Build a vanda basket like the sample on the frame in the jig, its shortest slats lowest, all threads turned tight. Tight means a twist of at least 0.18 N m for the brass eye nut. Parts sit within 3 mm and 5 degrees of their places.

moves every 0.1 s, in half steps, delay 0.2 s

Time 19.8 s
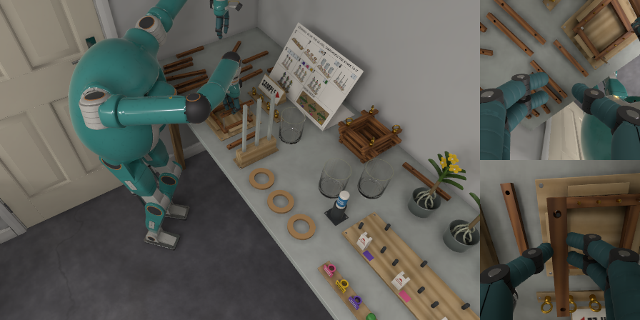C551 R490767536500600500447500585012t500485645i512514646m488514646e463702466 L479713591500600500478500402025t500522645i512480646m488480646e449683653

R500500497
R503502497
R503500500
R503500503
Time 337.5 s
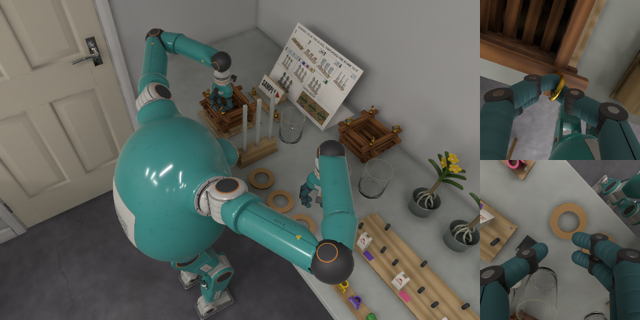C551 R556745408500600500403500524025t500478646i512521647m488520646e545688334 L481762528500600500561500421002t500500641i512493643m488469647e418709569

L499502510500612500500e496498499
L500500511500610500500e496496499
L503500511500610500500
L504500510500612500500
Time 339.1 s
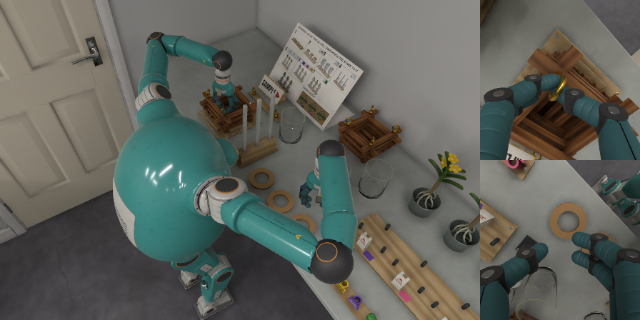C551 R556745408500600500403500524025t500478646i512521647m488520646e545688334 L482762530500600500406500533002t500500641i512493643m488469647e419713569

Lt500514503i500490500
Lt500515503i500492499
Lt500515502i500491499
Lt500518502i500486503
Lt500519502i500483504
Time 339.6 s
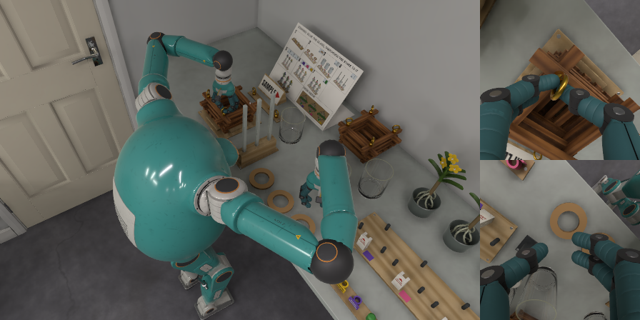C551 R557745408500600500403500524025t500478646i512521647m488520646e545688334 L482762530500600500406500533016t500511643i512488642m488469647e419713569

Lt500516502i500485504
Lt500508501
hold
hold
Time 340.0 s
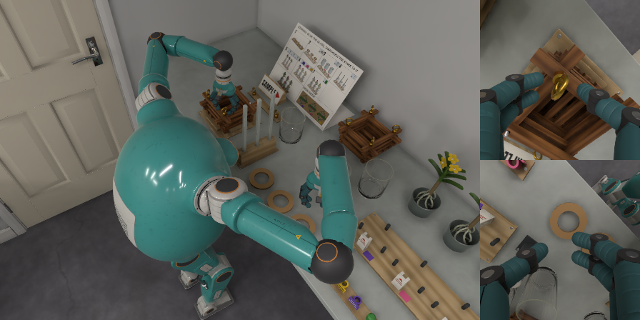C551 R556745408500600500403500524025t500478646i512521647m488520646e545688334 L482762530500600500406500533044t500531645i512471646m488469647e419713569

L500500500500478500500
L497500500500450500500
L496500501500422500500
L496500501500400500500
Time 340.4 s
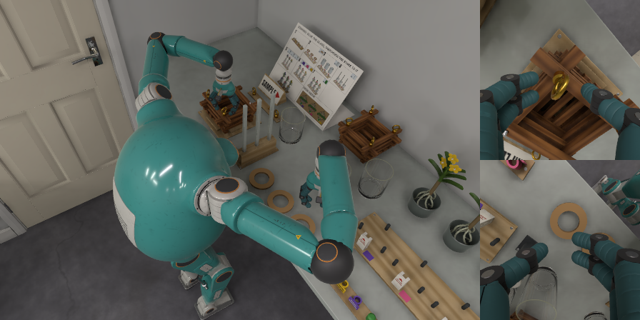C551 R556745408500600500403500524025t500478646i512521647m488520646e545688334 L482762530500600500403500522046t500532646i512469646m488469647e419713569

L497500500500390500500
L496500499500388500500
L496500499500388500500
L497500497501388501500e497488500
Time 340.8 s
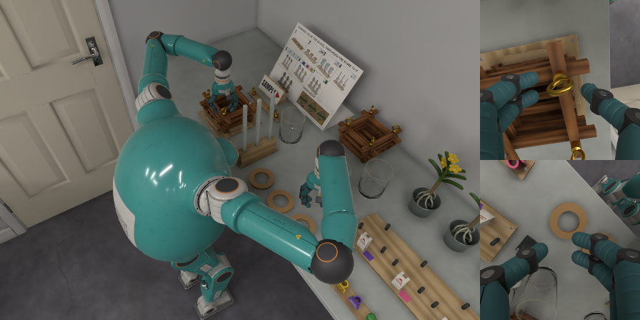C551 R556745408500600500403500524025t500478646i512521647m488520646e545688334 L481762530500600500413500451046t500532646i512469646m488469647e418712569

L497500497501388501500
L499500496501388499500
L499500496500388500500
L500500497500390500500
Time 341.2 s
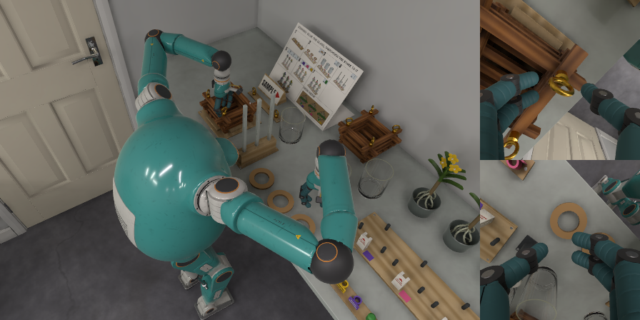C551 R556745408500600500403500524025t500478646i512521647m488520646e545688334 L480762530500600500479500402046t500532646i512469646m488469647e417710568

L501500496500388500500
L501500496500388500500
L501500496501388501500e507494501
L503500497501388501500
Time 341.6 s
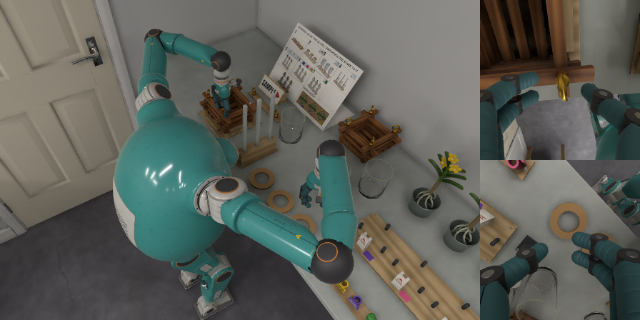C551 R556745408500600500403500524025t500478646i512521647m488520646e545688334 L481762529500600500558500419046t500532646i512469646m488469647e418709568

L506500497500388500500
L504498499500388500500
L504500499500388500500
L504500499500388500500
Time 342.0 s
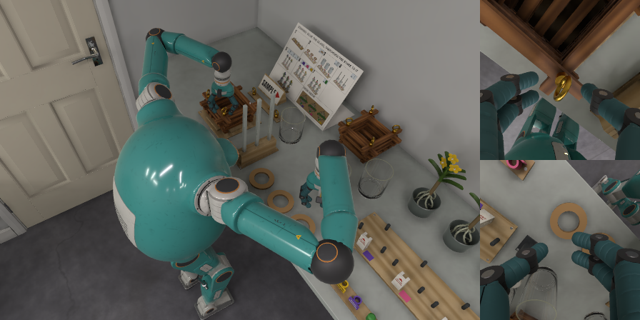C551 R557745408500600500403500524025t500478646i512521647m488520646e545688334 L481762528500600500599500489046t500532646i512469646m488469647e419709569

L504500501500388500500e501490499
L504500501501388501500
L503500503501388501500
L503502503500388500500
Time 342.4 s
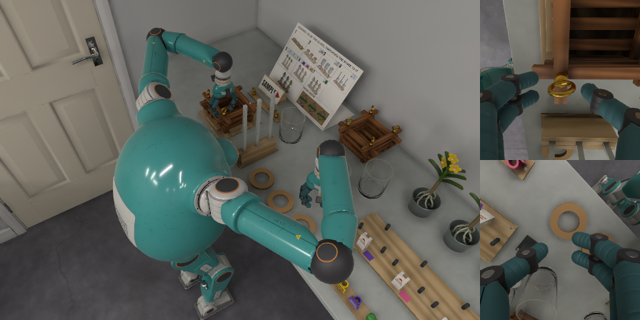C551 R556745408500600500403500524025t500478646i512521647m488520646e545688334 L482762528500600500575500566046t500532646i512469646m488469647e420707569

L501500504501390499500
L500500506500392500500
L501500504500410500500
L500500503500436500500
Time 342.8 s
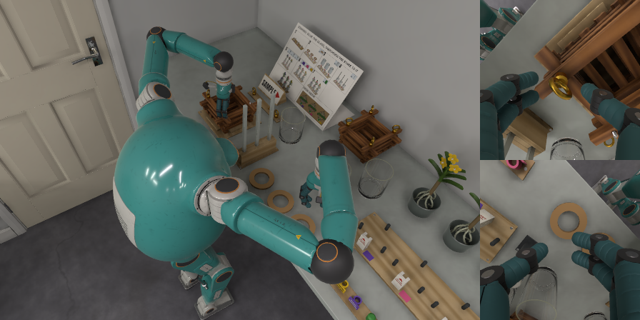C551 R556745408500600500403500524025t500478646i512521647m488520646e545688334 L483762529500600500502500600046t500532646i512469646m488469647e419707568

L500500500500466500500
L500500500
hold
hold
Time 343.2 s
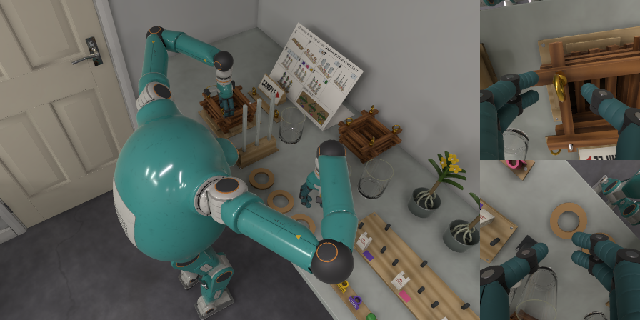C551 R556745408500600500403500524025t500478646i512521647m488520646e545688334 L483762529500600500462500593046t500532646i512469646m488469647e419707568

Lt500485501i500509502
Lt500481498i500516498
Lt500480497i500517497
Lt500480494i500517495
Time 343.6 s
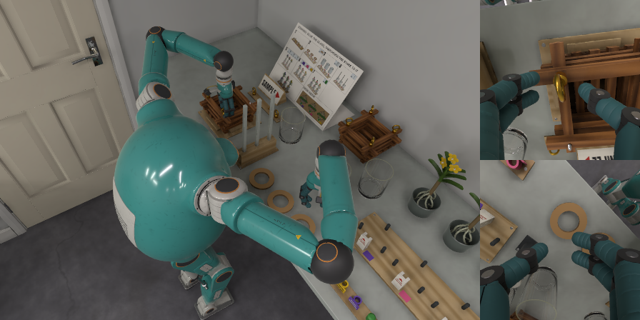C551 R556745408500600500403500524025t500478646i512521647m488520646e545688334 L483762529500600500462500593031t500521646i512476647m488469647e419707568

Lt500484495i500515495
Lt500482493i500514495
Lt500482493i500514495
Lt500483493i500514494
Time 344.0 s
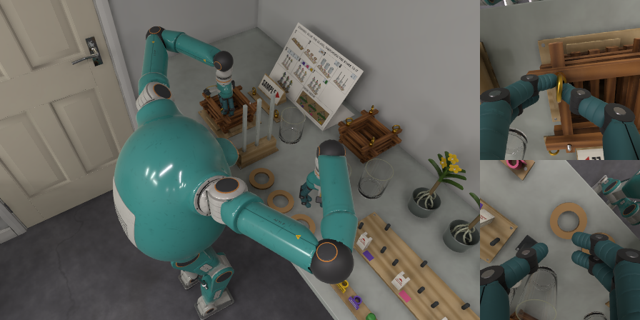C551 R556745408500600500403500524025t500478646i512521647m488520646e545688334 L483762529500600500462500593005t500503642i512493642m488469647e419707568

L501498499500500500500t500483493i500513495
Lt500484492i500510496
L501500496t500485490i500510496
Lt500486489i500510496
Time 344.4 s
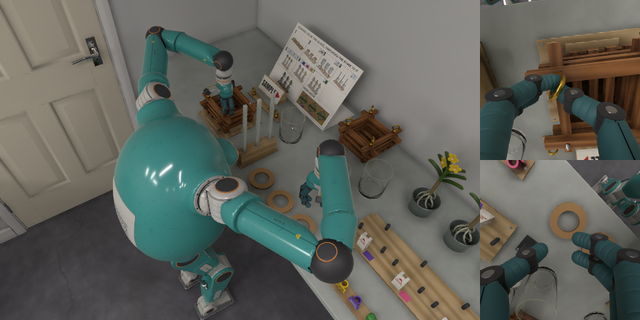C551 R556745408500600500403501524025t500478646i512521647m488520646e545688334 L482762530500600500462500593001t500499643i512493643m488469647e419707568

L501500496500504500500
L501500493500522500500
L501500493500544500500
L501500493500572500500e501496501
L499500493499594501500
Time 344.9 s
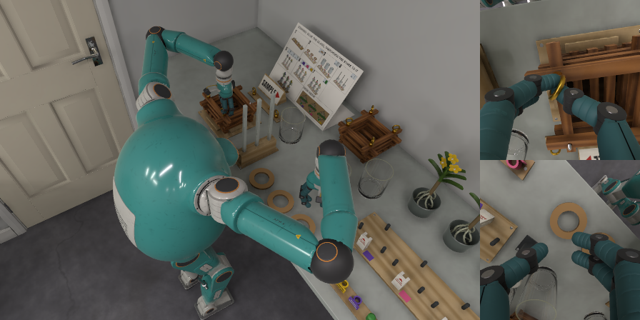C551 R556745408500600500403500524025t500478646i512521647m488520646e545688334 L483762530500600500472500596002t500500642i512493643m488469647e419707569

L497500491499604501500
L497500491499606499500
L494500491499606499500
L493500493500606500500
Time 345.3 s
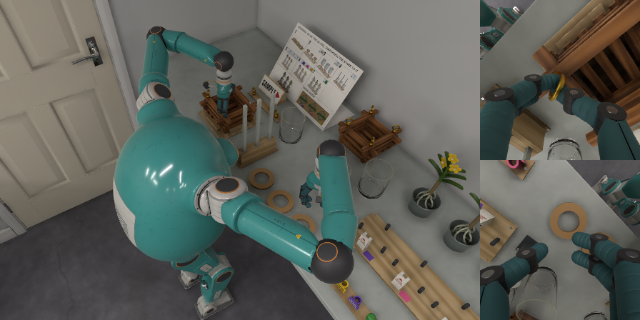C551 R557745408500600500403500524025t500478646i512521647m488520646e545688334 L483762529500600500539500592002t500500642i512493643m488469647e420707569

L494500494500606500500i500510495
L494500497500606500500
L492500500500606500500i500510496
L490500501501606501500
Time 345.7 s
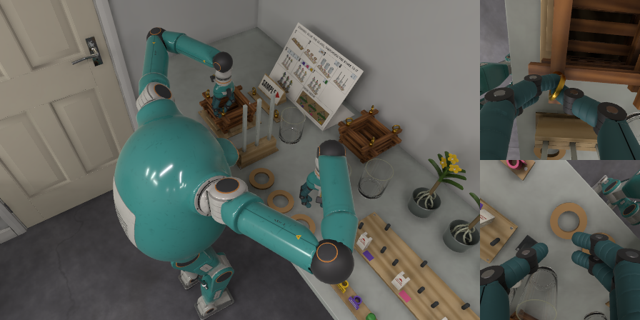C551 R557745408500600500403500524025t500478646i512521647m488520646e545688334 L482762528501600500592499538001t500499642i512493643m488469647e419709569

L491500503501606501500e494496500
L491502503499602501500
L493502504499584501500
L494502506500560500500
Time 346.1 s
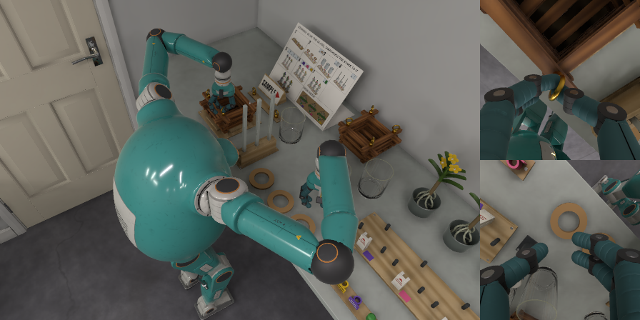C551 R557745408500600500403500524025t500478646i512521647m488520646e545688334 L482762528500600500593500462001t500499642i512493643m488469647e419709569

L494502506500532500500
L497502506501512501500
L497502506
hold
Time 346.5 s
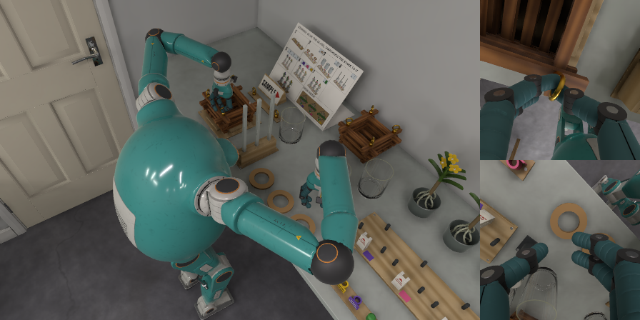C551 R557745408500600500403500524025t500478646i512521647m488520646e545688334 L481762528500600500573500431002t500500642i512493643m488469647e418709569

Lt500501500i500491504
L497502506500500500500t500515502i500486503
Lt500513501
Lt500512499i500487501
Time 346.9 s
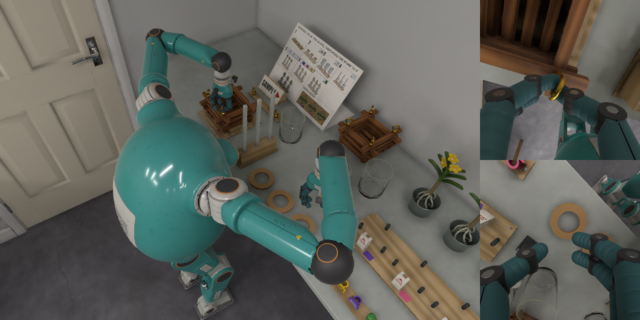C551 R557745408500600500403500524025t500478646i512521647m488520646e545688334 L481762528500600500572500431009t500504643i512487646m488469647e418709569

Lt500517501i500487500
Lt500520502i500490500
Lt500515503
hold
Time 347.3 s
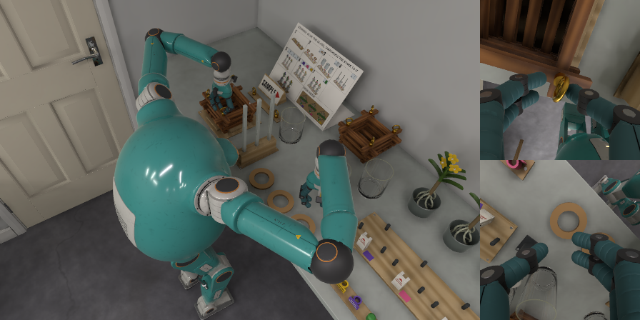C551 R556745408500600500403500524025t500478646i512521647m488520646e545688334 L481762529500600500572500431032t500521643i512473646m488469647e418709569

hold
hold
L501500501500476500500
L501498504500448500500
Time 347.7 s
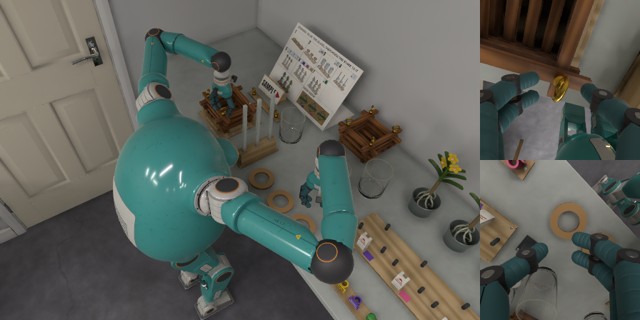C551 R556745408500600500403500524025t500478646i512521647m488520646e545688334 L481762529500600500572500431045t500532646i512470646m488469647e418709569

L500498506500420500500
L497498506500398500500
L496498504500388500500
L497500503500388500500
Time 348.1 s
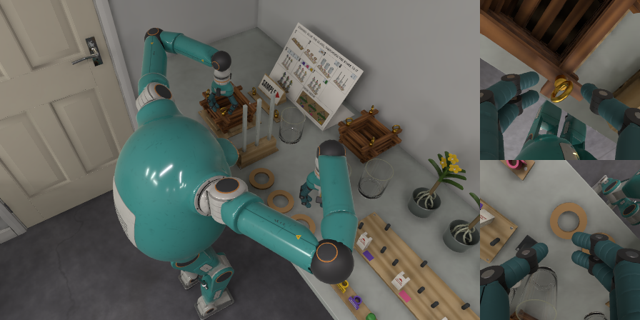C551 R556745408500600500403500524025t500478646i512521647m488520646e545688334 L481762530500600500598500480046t500532646i512470646m488469647e417708568

L499500501501386501500e497488500
L499498501501390501500
L500496500500410500500
L500500497500436500500
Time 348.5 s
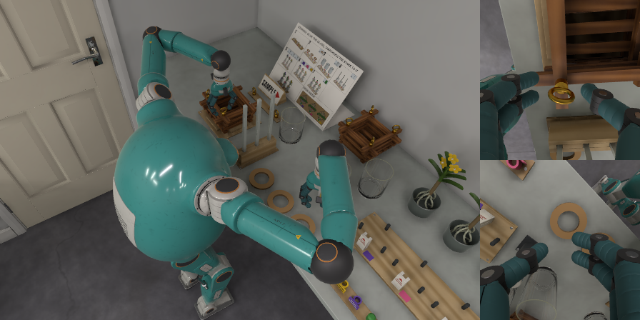C551 R556745408500600500403500524025t500478646i512521647m488520646e545688334 L480762530500600500580500559046t500532646i512470646m488469647e416706568

L499500499500466500500
L500500500500488500500
hold
hold
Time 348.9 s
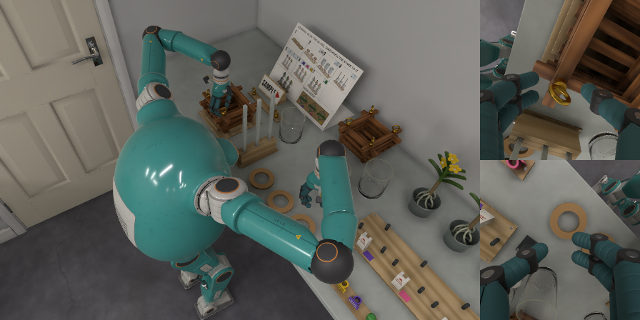C551 R556745408500600500403500524025t500478646i512521647m488520646e545688334 L480762530500600500559500581046t500532646i512470646m488469647e416706568

Lt500491500m500508500
Lt500486501m500510501
Lt500486500m500510501
Lt500485499m500511500
Lt500487498m500512499
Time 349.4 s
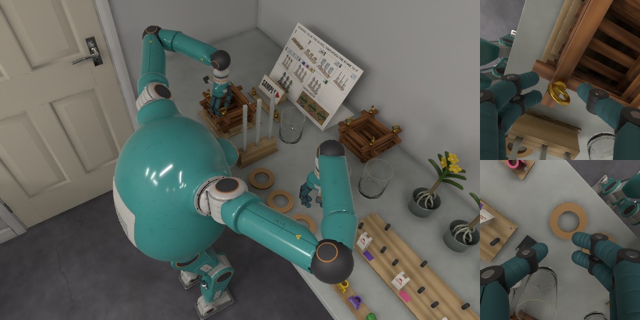C551 R556745408500600500403500524025t500478646i512521647m488520646e545688334 L480762530500600500559500581032t500522646i512470646m488476647e416706568

Lt500491499m500513498
Lm500510498
hold
hold
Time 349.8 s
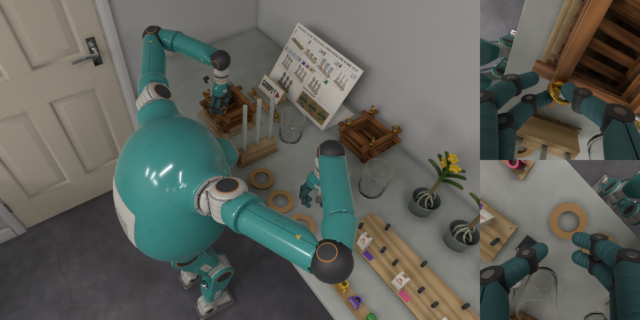C551 R556745408500600500403500524025t500478646i512521647m488520646e545688334 L480762530500600500559500581012t500508645i512470646m488489646e416706568

hold
L500500500500522500500m500501500
L501500501500546500500t500499499
L503500503500570500500
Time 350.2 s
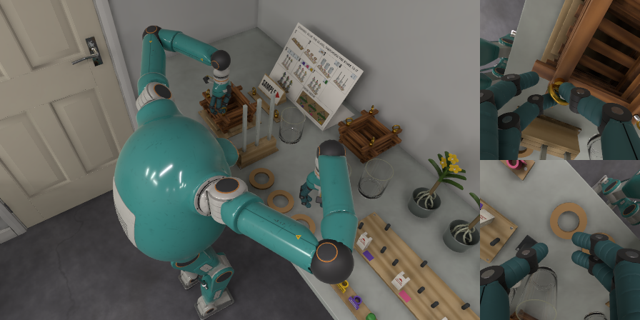C551 R556745408500600500403500524025t500478646i512521647m488520646e545688334 L480762530500600500560500580009t500507645i512470646m488493645e416706568

L503500503500590500500
L503500503500600500500
L504500501500602500500m500501500
L504500501500602500500e506502500
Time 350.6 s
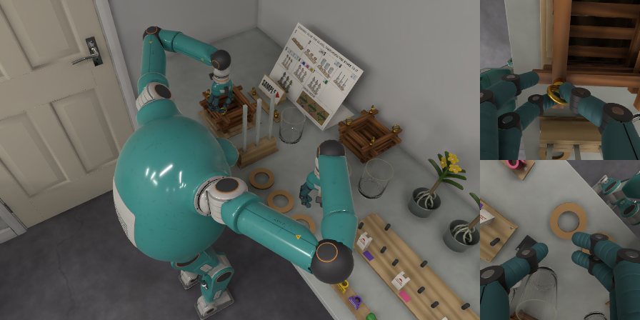C551 R557745408500600500403500524025t500478646i512521647m488520646e545688334 L481762530500600500594500535009t500508644i512470646m488494645e417707568

L504500501500602500500t500499500
L506500500500602500500m500501501
L506500500500602500500
L504502499500602500500
